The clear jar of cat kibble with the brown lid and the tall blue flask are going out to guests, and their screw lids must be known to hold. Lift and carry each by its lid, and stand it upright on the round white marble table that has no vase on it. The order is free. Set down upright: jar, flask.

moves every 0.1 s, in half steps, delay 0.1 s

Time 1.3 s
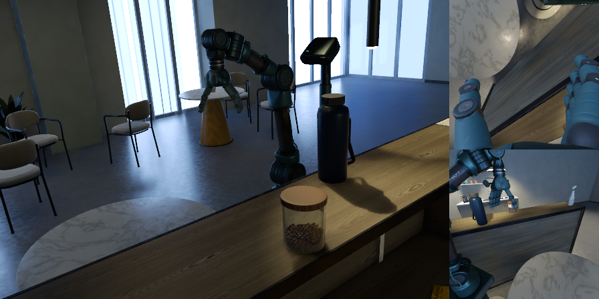C518 R491573599500600500599500483126t500424645i535574647m512574647r488574647l465574647

hold
Ri500503499l500503499
Ri500511495l500511495
Ri500517491l500517491
Ri500519489l500519489
Ri500514491l500514491
Ri500512491l500512491
Ri500509493l500509493
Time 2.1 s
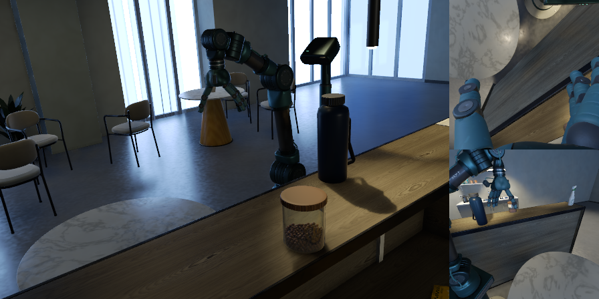C518 R491573599500600500599500483126t500424645i535593637m512574647r488574647l465593637

hold
Ri500504497l500504497
R511496495499498502500t500504500m500496500r500496500
R528492488499496502500t500507500m500493500r500493500
R554484480498494503500t500510500m500490500r500490500
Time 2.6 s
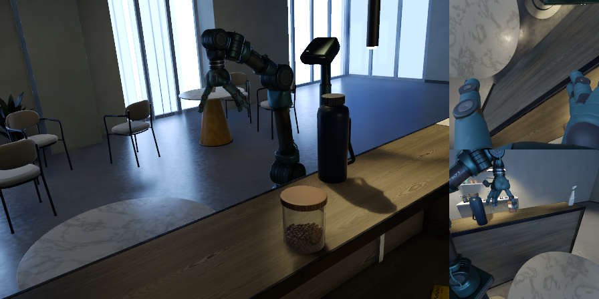C518 R491573599500600500599500483126t500424645i535602629m512573647r488573647l465602629

R574476472494490505500t500511500m500490500r500490500
R592470468491486506500t500510499m500490499r500490499
R596468466491484506500t500508499m500491499r500491499
R600466464489484505500t500507500m500496500r500496500
R599466465488484503500t500502500
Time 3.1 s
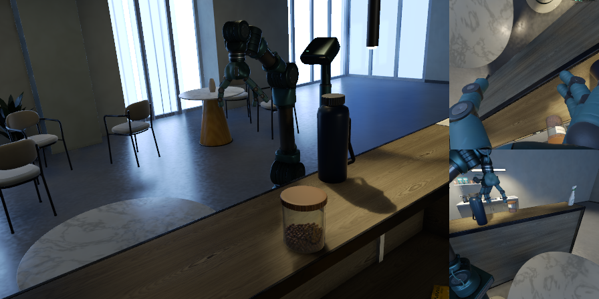C518 R510567592495600495600505493101t500438645i535603629m512557647r488557647l465603629

R602466465486482502500t500504501i500497502m500493501r500493501l500497502
R601466466487482501500t500497499i500500499m500498500r500498500l500500499
R602466468486482499500t500501500i500501499l500501499
R602468468484482498500t500502500m500500499r500500499
R602468468481484496500t500512500i500499501m500492500r500492500l500499501
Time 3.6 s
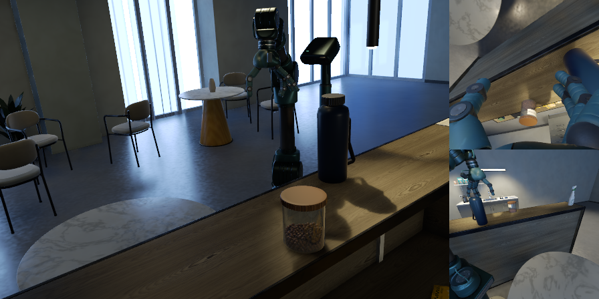C518 R535558583493598484599508507095t500440645i535601630m512553647r488553647l465601630

R602470468479486495500t500502500i500500501m500501500r500501500l500500501
R604470469476488492500t500502499
R604472472473490490500
R603474473471490486500
R600474474467490484500
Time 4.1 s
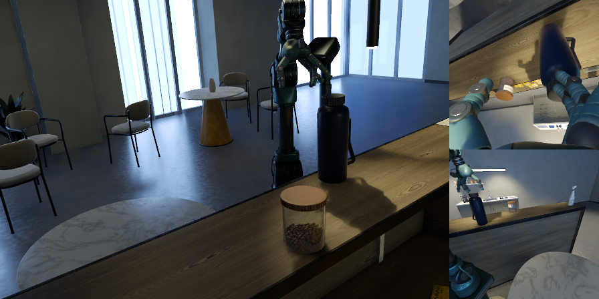C518 R561550574499594465598507517091t500444645i535603629m512553647r488553647l465603629

R586478476472492485500
R571482480476492485500
R548488485485494489500
hold
hold
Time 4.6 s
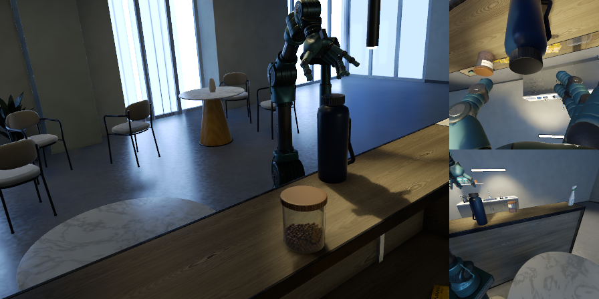C518 R581545569512584446597501522092t500444644i535603629m512554647r488554647l465603629

hold
R504520488
R505540476t500502500m500499500r500499500
R506558465t500506500m500495500r500495500
R506562460
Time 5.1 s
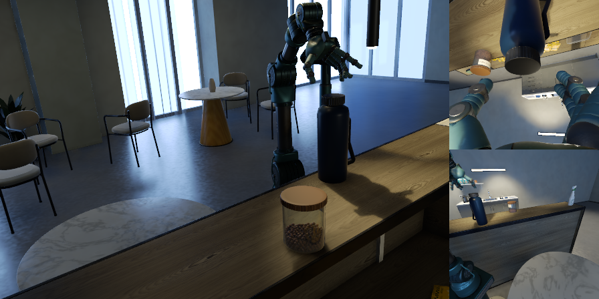C518 R583549566513583446597500523092t500444644i535603629m512554647r488554647l465603629

R507556466t500504500m500495500r500495500
R507542473m500495500r500495500
R504528484t500502500m500495500r500495500
R503520485m500495500r500495500
R502510494t500504500m500495500r500495500
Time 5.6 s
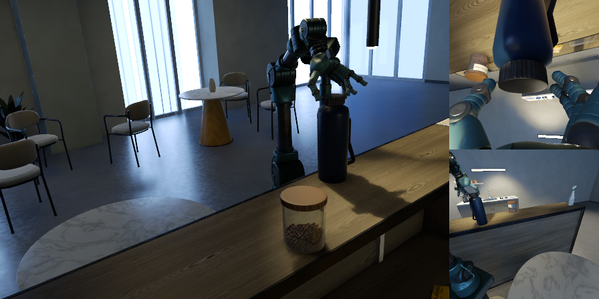C518 R584561558513583446597500523080t500448644i535603629m512547647r488547647l465603629

Rt500504500m500495500r500495500
Rt500505500m500495500r500495500
R500500500m500495500r500495500
Rt500504500m500495500r500495500
Rt500504500m500499500r500499500
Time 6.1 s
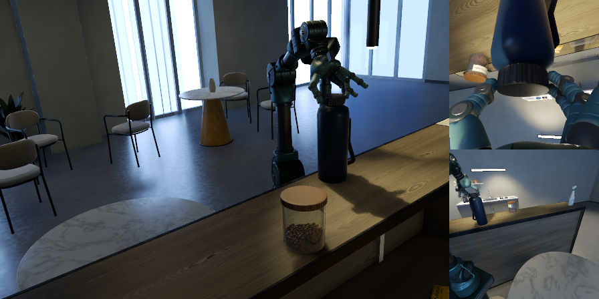C518 R584562557513583446597500523069t500453644i535603629m512540647r488540647l465603629

Rt500501500
Rt500511500i500497502m500492499r500492499l500497502
Rt500521497i500494505m500483497r500483497l500494505
Rt500529495i500494505m500477495r500477495l500494505
Ri500494505m500478496r500478496l500494505
R500496500t500529494i500494505m500476495r500476495l500494505
R500492500i500493505l500493505
R500484500i500493504l500493504
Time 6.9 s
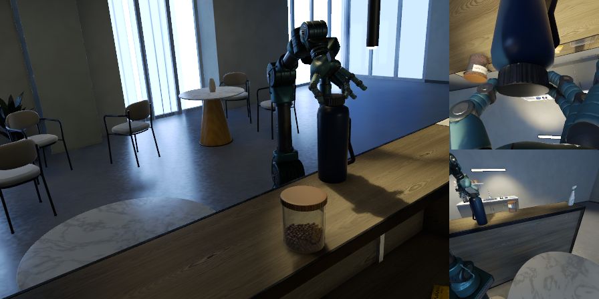C518 R584563557513583446597500523065t500456644i535595635m512539646r488538646l465595635

R500474500i500493504l500493504
R499468502i500493504l500493504
R499466504i500493504l500493504
R499472504i500493504l500493504
hold
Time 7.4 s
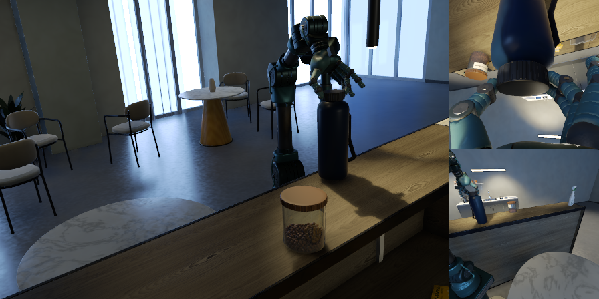C518 R584558557513583446597500523064t500456644i535585642m512539646r488538646l465585642

R499492502i500495502l500495502
hold
Rm500475495r500481496
Rm500474494r500486497
hold
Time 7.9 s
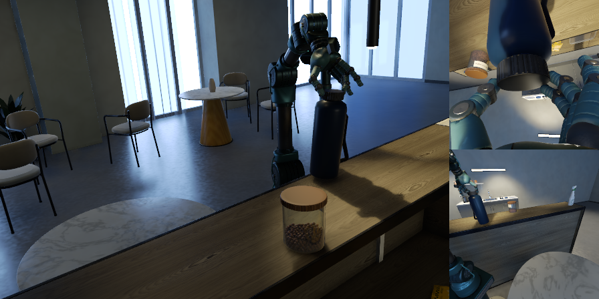C518 R584556557513583446597500523061t500457644i535578645m512540647r488532646l465578645

hold
R497494500
hold
hold
hold
